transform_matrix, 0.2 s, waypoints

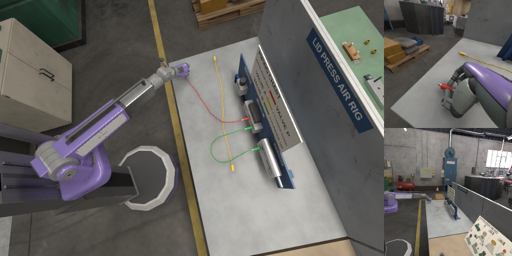R 747 341 15, 5 51 -86, 99 -12 -2, 0, tips 18 36 105, 19 57 103, 7 32 73, -8 28 67, -17 30 58. Base. Camera 628 -396 980, 0 34 -94, 88 -44 -16
matrix: 0.115 0.992 0.050 0.747 0.850 -0.124 0.512 0.341 0.514 -0.016 -0.858 0.015; gripper: 0.000; thumb: 0.018 0.036 0.105; index: 0.019 0.057 0.103; middle: 0.007 0.032 0.073; ring: -0.008 0.028 0.067; little: -0.017 0.030 0.058
base: 0.000 0.000 0.000

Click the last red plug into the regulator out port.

matrix: 0.250 0.962 0.108 0.755 0.804 -0.268 0.531 0.320 0.540 -0.046 -0.841 0.036; gripper: 0.001; thumb: 0.019 0.048 0.097; index: 0.021 0.047 0.097; middle: 0.007 0.032 0.069; ring: -0.008 0.028 0.063; little: -0.017 0.031 0.057
